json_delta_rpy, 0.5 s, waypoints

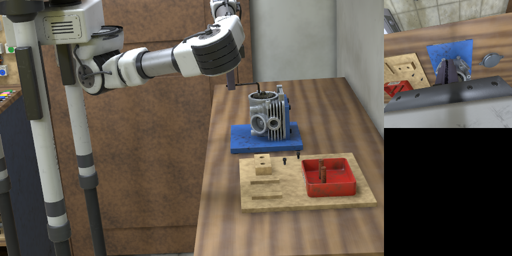R 561 182 175, 3 0 -100, -10 100 0, 4. Base. Camera 628 -1573 657, -10 94 -32, 99 8 -8

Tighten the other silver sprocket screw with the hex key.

{"arm": {"position": {"x": 10.7, "y": 45.9, "z": 0.6}, "rotation": {"roll": 0.2, "pitch": 0.4, "yaw": -35.6}, "grip": 0.00}}
